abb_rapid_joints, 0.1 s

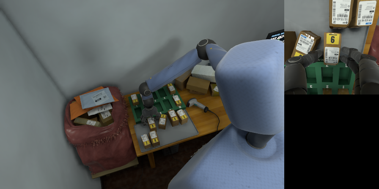R joints 79 21 -112 98 -66 -14 93, 668 -28 834, 0 0 -100, 28 96 0, 58, tips 0 -41 177, 15 40 178, -15 39 178. Torso joints 879. Base. Camera 11 277 2034, 59 -24 -77, -50 -86 -11
MoveAbsJ [79.4,21.4,-111.9,98.4,-66.0,-13.8,92.5], vmax, fine, tool0;
g_MoveTo 57.7;
Set_thumb [0.0,-40.9,176.8];
Set_index [15.2,39.6,177.9];
Set_middle [-15.2,39.0,178.0];
Set_torso [878.7];
Set_base [0.0,0.0,0.0];

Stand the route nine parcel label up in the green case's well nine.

MoveAbsJ [78.6,21.2,-112.4,97.5,-65.1,-14.5,91.8], vmax, fine, tool0;
g_MoveTo 57.9;
Set_thumb [0.0,-40.7,176.8];
Set_index [15.2,39.9,178.5];
Set_middle [-15.2,39.2,178.0];
Set_torso [877.8];
